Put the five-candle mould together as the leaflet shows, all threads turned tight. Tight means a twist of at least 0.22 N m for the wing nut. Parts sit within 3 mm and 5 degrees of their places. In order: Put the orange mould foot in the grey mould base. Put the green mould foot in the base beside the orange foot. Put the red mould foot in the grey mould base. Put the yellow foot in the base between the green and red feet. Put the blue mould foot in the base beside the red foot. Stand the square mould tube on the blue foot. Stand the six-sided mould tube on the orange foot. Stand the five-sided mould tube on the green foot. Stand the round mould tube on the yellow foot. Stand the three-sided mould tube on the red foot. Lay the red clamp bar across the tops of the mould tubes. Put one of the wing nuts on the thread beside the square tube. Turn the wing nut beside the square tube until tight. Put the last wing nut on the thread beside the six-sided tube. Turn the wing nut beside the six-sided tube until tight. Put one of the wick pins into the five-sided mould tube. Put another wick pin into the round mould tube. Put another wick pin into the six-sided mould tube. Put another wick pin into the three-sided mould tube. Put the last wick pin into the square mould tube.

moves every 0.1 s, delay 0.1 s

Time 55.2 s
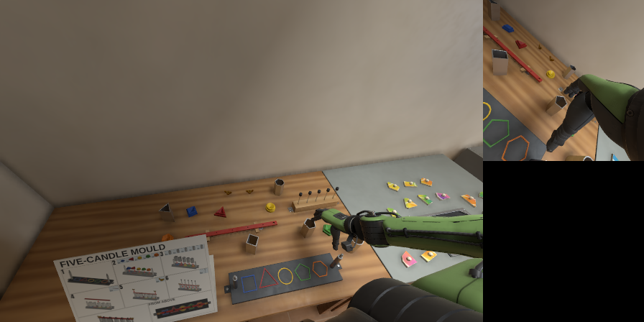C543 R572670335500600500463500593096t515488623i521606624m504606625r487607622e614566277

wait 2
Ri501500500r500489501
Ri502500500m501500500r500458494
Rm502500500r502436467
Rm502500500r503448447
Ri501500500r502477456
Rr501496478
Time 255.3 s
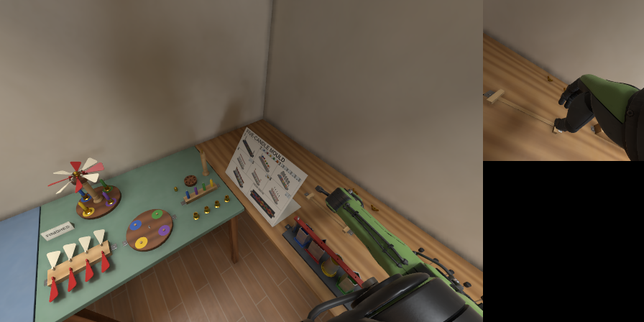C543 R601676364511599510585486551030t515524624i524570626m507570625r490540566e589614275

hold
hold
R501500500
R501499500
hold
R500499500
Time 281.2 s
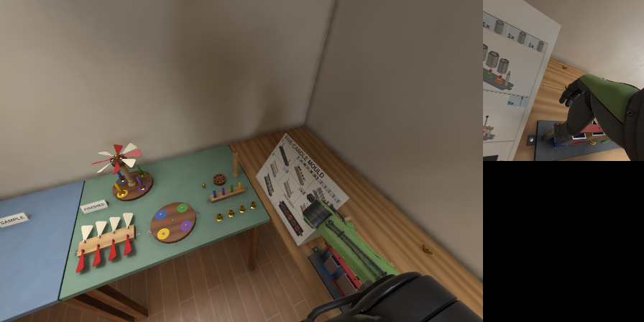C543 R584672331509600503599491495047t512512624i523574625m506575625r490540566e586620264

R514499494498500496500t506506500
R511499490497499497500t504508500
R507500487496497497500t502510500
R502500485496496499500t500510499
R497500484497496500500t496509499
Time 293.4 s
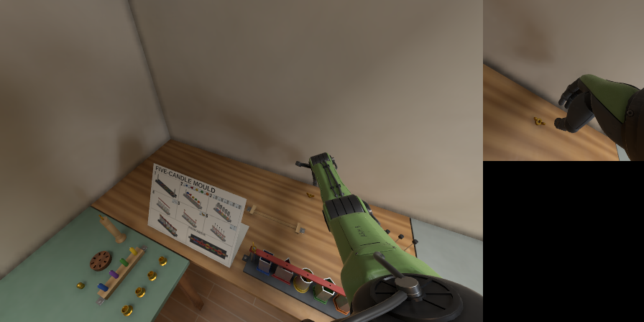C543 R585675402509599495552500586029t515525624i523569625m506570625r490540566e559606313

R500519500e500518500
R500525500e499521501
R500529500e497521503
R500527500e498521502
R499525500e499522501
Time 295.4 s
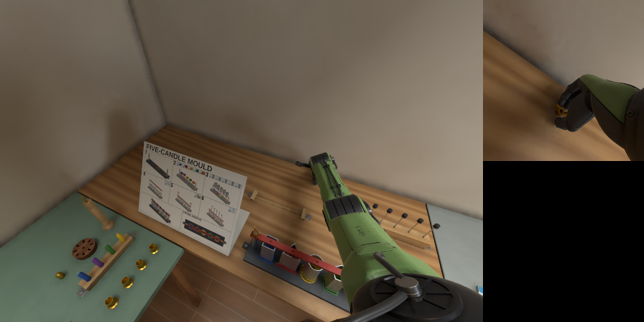C543 R585675402509599495552500586022t515529624i524566625m506566625r490540566e560605313

Rt500504500i500496500m500496500
Ri500496500m500496500
Rt500503500i500495500m500496500
Rt500504500i500495500m500496500
Ri500495500m500496500
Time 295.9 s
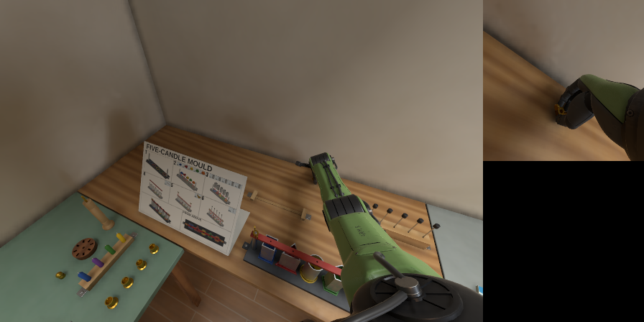C543 R585674402509599495552500586012t515533624i524561626m506560625r490540566e560605313

Rt500499500i499499500m500496501
Rm500496501
Rm500495500
Rt500506499i500496499m500499499
Rt501513497i499493498m500498498r500501498
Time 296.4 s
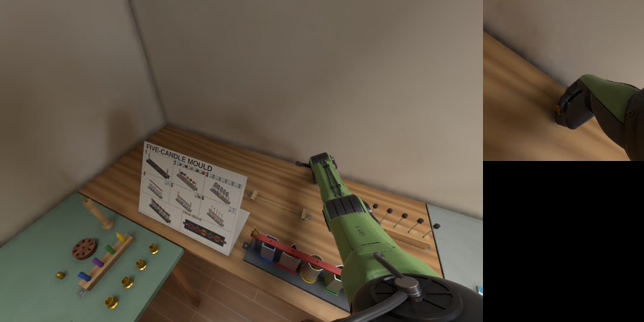C543 R585674402509599495552500586012t515532625i523561626m506556626r490540566e560605313

Rt501519494i499490497m500496496r500500497
Rt501518494m500493496
Ri498490497m500492496r500500497
Rr500500497
hold
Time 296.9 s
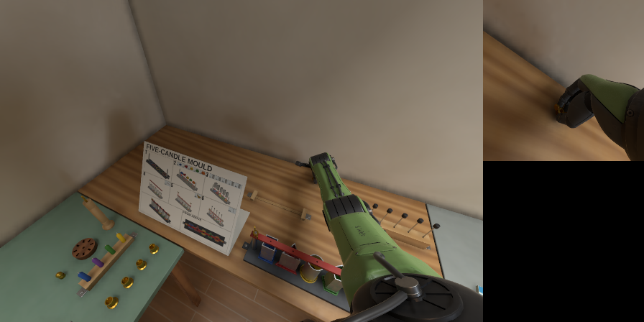C543 R585674402509599495552500586008t515535624i524560626m506557625r490540561e560605313

Rr500500497
hold
hold
R500498499r500501498
R500492499e500491500
R501483500e500481501
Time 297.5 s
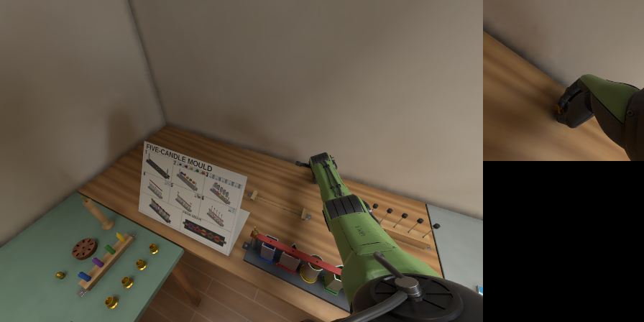C543 R584675402510599494552500586008t515535624i524560626m506557625r490541557e560606312

R500475500r500501499e500476501
R500472499e502478498
R500471500e502478498
R500473500r500501499e501478499
R500476500e500477500
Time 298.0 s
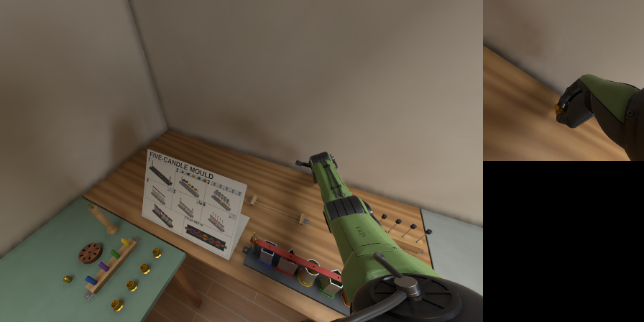C543 R585673402510599495552499586008t515535624i524560626m506557625r490542556e560604312

R500476500e500477500
R500476499e500477500
R500476500e500477500
R500477499e500477500
R500476500e500477500
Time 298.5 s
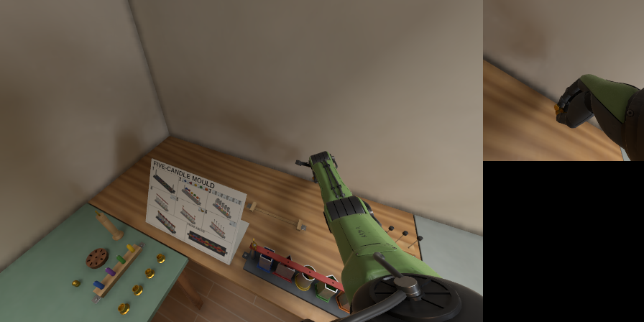C543 R585673402510599495552499585008t515535624i524560626m506557625r490543556e560606312

R499478500e499477501
R500483500e498476503
R500490499e498484502
Re499494501
hold
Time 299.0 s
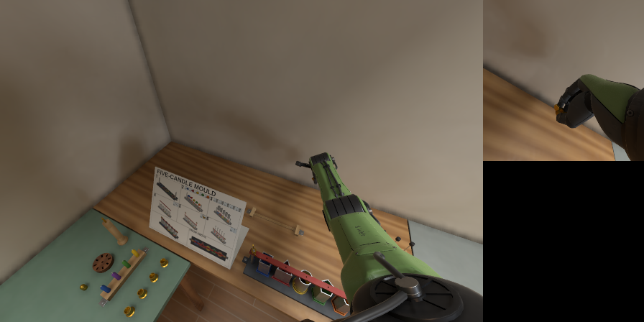C543 R585675402509599495552500586008t515535624i524560626m506557625r490543556e560605313

R500500501
hold
hold
B500500497
B500500486
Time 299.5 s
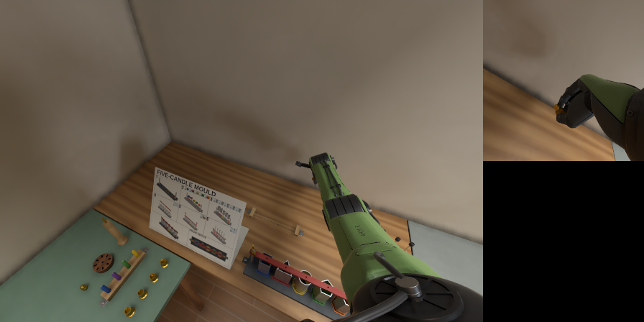C543 R585675402509599495552500586008t515535624i524560626m506557625r490543556e560605313

B500500469
R502500499 B500500452
B500500439
R502500499 B499500431
B499500427
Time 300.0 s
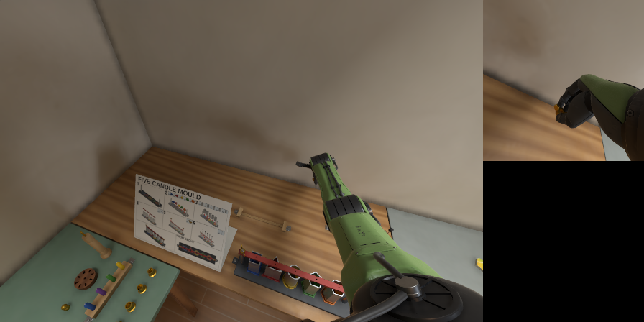C543 R585675402510599494552500586008t515535624i524560626m506557625r490543556e560605313

B499500427
B500500431
Rt502516494m499493497 B500500439
B500500452
B500500466
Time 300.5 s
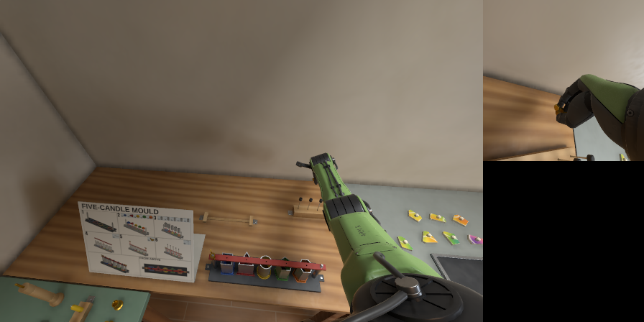C543 R585675402509599495552500586008t515535624i524560626m506557625r490543556e561605312

R498499500t501510497i499492498m500496499 B500500483
Ri499492497
R497499500
Rm500495498
hold
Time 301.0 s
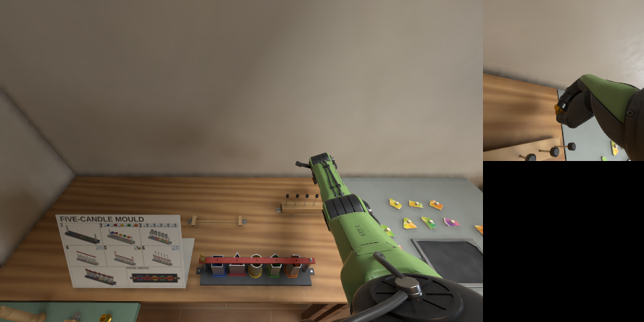C543 R585675402509599494552500586008t515535624i524559626m506557625r490543556e560605313

R501499500
hold
hold
hold
R510493497501500497500
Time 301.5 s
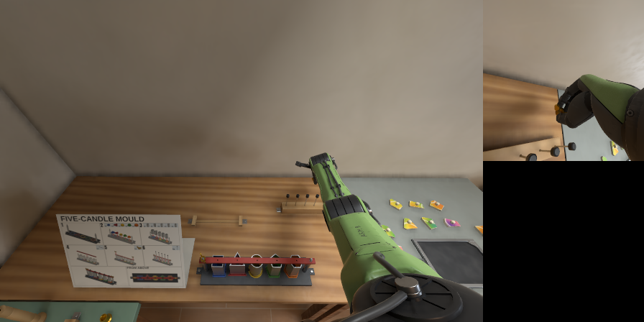C543 R585675402509599495552500586008t515535624i524559625m506557625r490543556e559605313

R523487494503500494500
R537485488505499491500
R544485483507496489500
R544484479508493487500
R540482477508491486500
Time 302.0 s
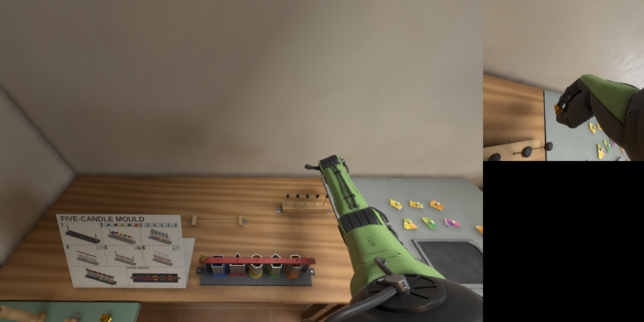C543 R601668397524597503548486587008t515535624i524559625m506557625r490543556e575610299

R531481477507488487500
R522482478506486488500
R511484479504485490500
R503486479503484492500t502512496
R494490479501482494500
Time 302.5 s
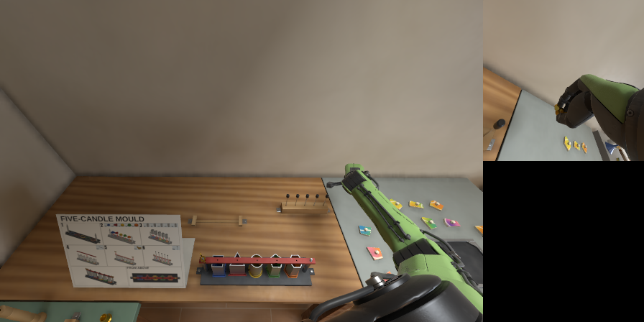C543 R614658385541589523518468593008t515535624i524559625m506557625r490543556e596603280

R487494478499482495500t502513496m500495498
R481498476497482497500t501515495i498491497m500494497
R476500475495482498500t501516495i498490497m500493497
R472504473494482499500
R469506471492482500500
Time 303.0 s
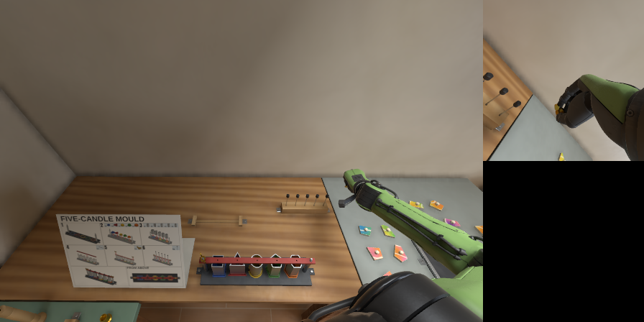C543 R603657374537588531485473595007t515535624i525559626m506557625r490543556e609588272

R466509468491483501500m500493496
R464510465490483501500
R464512463490484502500
R465513462490485503500
R465513460490486504500
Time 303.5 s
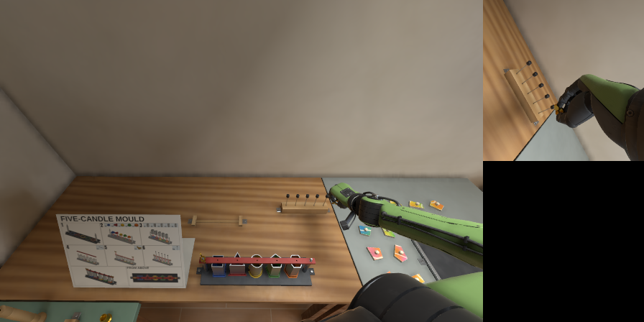C543 R587662358527593526460486591008t515535624i525559626m506557625r490543556e613576272

R467512459490487504500
R468511458490487504500
R470511457490488505500
R471510456490488506500
R473509456491489507500
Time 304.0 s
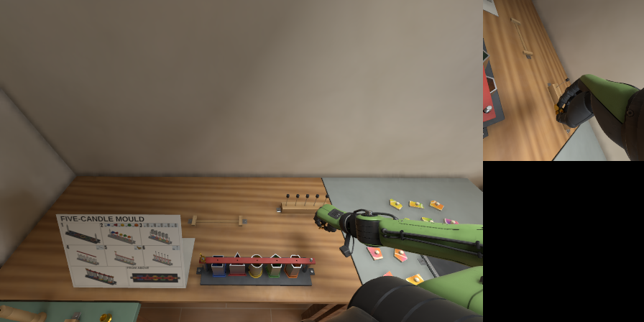C543 R568669334514598513439498580008t515535624i525559626m506557625r490543556e615571272

R477508459492491507500
R481507463493492507500
R487506471495494506500
R492505480497496505500
R496503490
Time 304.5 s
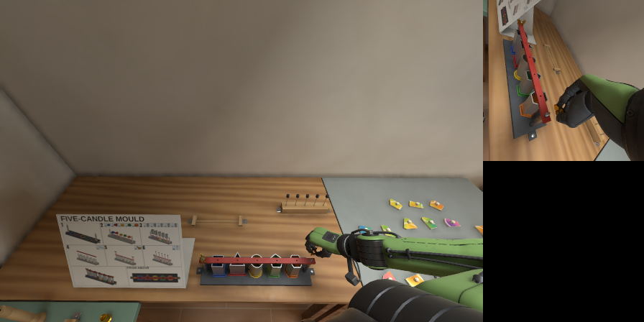C543 R559673317503600505430499572008t515535624i525559626m506557625r490543556e616572268

hold
R500500500
hold
hold
R499499500499501501500
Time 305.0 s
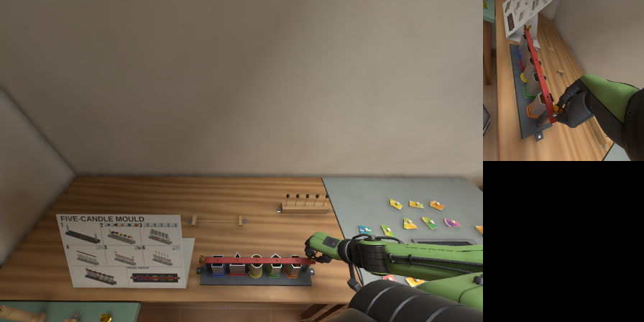C543 R559673315501600504430498571008t515535624i525559626m506557625r490543556e616572267

R499499501499501502500
hold
hold
hold
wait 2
R500502500
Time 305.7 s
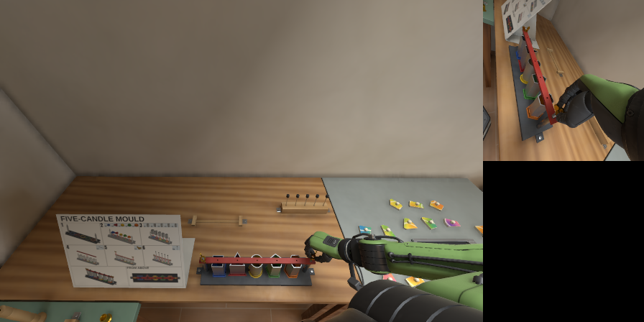C543 R558673316500600503430498572008t515535624i525559626m506557625r490543556e616571268

R500508500e500509499
R500514500e500515499
R499516500e500516500
R499510501e500511500
hold
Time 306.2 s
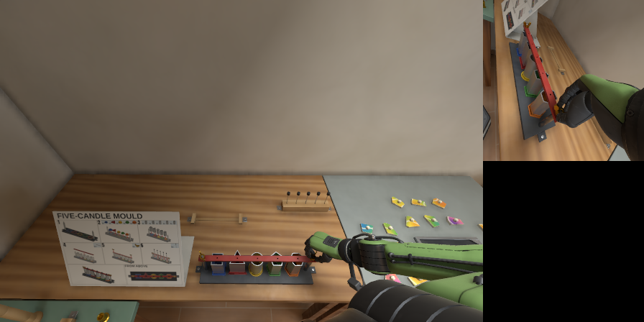C543 R558673316499600503430497572008t515534624i524558625m506556624r490543556e616571268

R501501500500500500500t502517494i498492497m500495498
hold
hold
R501501500499504500500
R501501500499509499500
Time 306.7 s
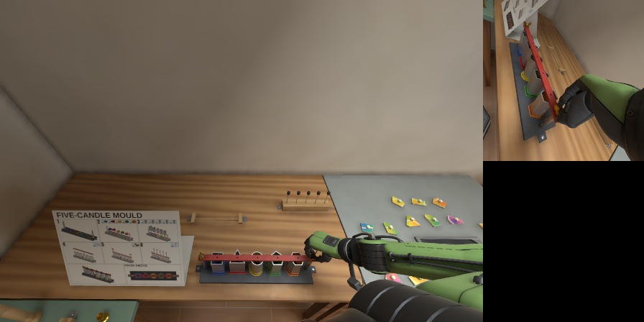C543 R558673316499600503431497573008t515534624i524558625m506556624r490543556e616572268

R500502500499514499500
R500501500499516499500
R501501500499518499500
R501501500499518499500t505518494i498493498
R501501500500519500500
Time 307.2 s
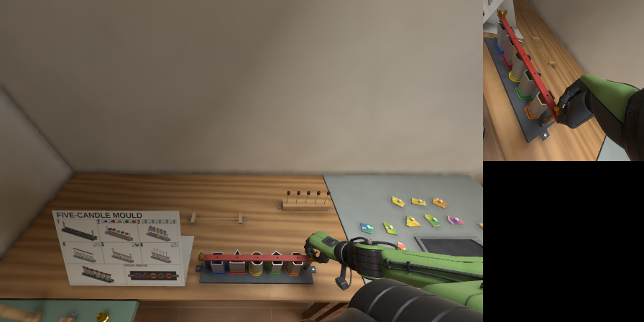C543 R558673316502600501454500589008t514534624i524557625m506557625r490543556e615578261

R501501500500518500500e495521479
R501501500500518500500
R500502501499518500500
R500502501499517500500
R501502500499515500500
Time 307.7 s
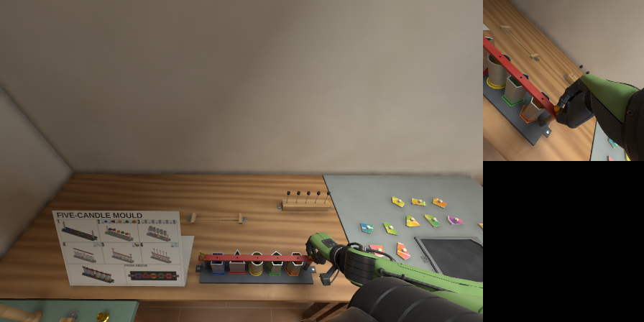C543 R558673316502600500483500599008t515534624i524558625m506556624r490543556e612588251

R501502500499511500500
R500502500499508500500
hold
R500502500500502500500
hold
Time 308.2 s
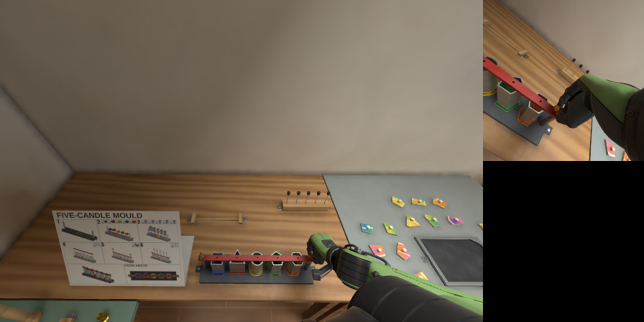C543 R558673316501600499495501600008t515534624i524558625m506557625r490543556e610592248

hold
Rt502509498i499496499m500497499
Rt501500500i500500501m500499500
Rt500499500i500502500m500502500
Rt500498500i500503500m500503500
Rt500497499i500504499m500505500
Rt501493499i500509499m500509500r500499502
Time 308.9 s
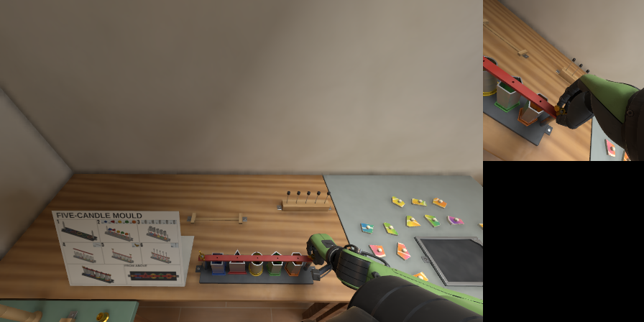C543 R558673315502600499495501600015t514531624i524561625m506561625r490543556e610593247

Rt501489500i500512500m500513501r500498506
Rt501491500i499510500r500497507
Rt500495500i499505500r500498506
Rt500499500r500500505
Rr500500503
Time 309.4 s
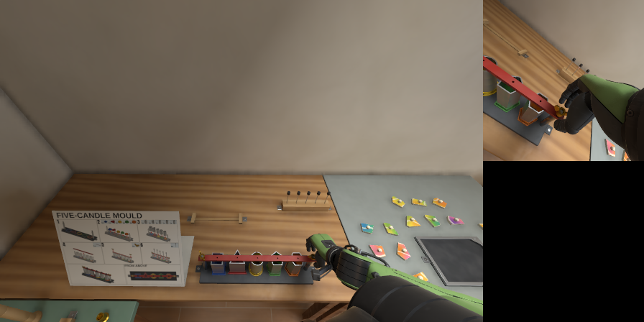C543 R558673315502600499495501600036t515521624i524572625m506572625r490540564e610593247

hold
Rr500500501
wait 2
R500496503501499499500t500498500i500502500m500502500
R498494507
R493495508502500502500
R489498507503501505500
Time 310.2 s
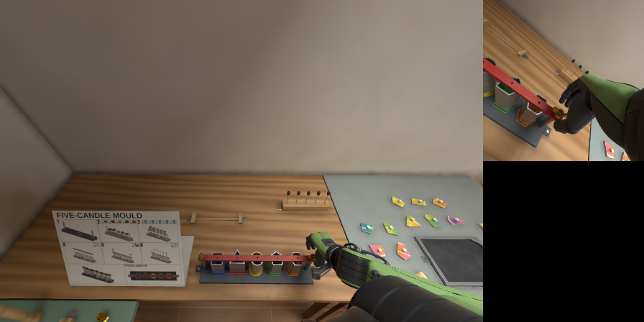C543 R557672317501600501494499600039t515520624i524574625m506574626r490540566e610593248

R488499508503502507500
R491499511503503506500
R496499514503503504500
R500499516503502502500
R504500515502501499500t501504500
